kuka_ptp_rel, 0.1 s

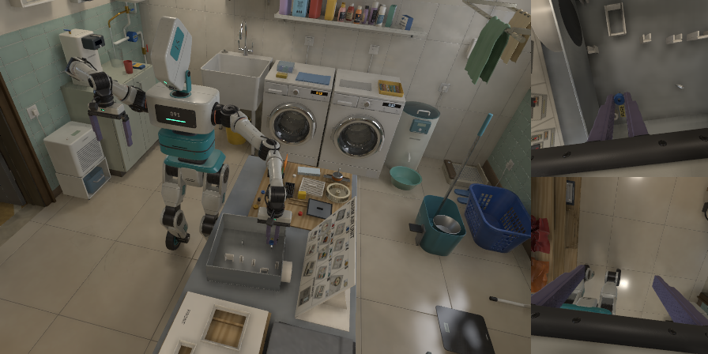R joints 140 32 -111 93 -48 97 -125, 411 -156 333, 0 0 -100, 0 -100 0, 128. L joints 80 54 -74 41 -100 91 -8, 531 571 53, 0 0 -100, 9 -100 0, 18. Torso joints 363. Base. Camera 1453 669 1105, -78 -13 -61, -21 98 7

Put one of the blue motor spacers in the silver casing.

L: PTP_REL {A1 -0.34, A2 -0.10, A3 0.00, A4 -0.18, A5 0.06, A6 -0.36, A7 -0.07}
L: GRIP(0.0)
